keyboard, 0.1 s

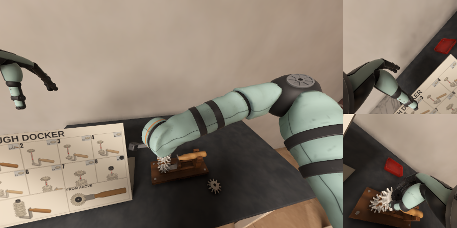R -19 374 282, -2 100 -2, 14 2 99, 31, tips 13 17 105, 20 60 105, 6 61 105. L -328 135 260, 0 100 0, 14 0 -99, 81, tips 13 10 103, 18 -89 104, 3 -90 105. Base. Camera 531, 2 58 82, 100 -3 0

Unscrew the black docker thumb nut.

R> a1 e5 x10 thumb 0 2 0 index 0 -2 0 middle 0 -2 0
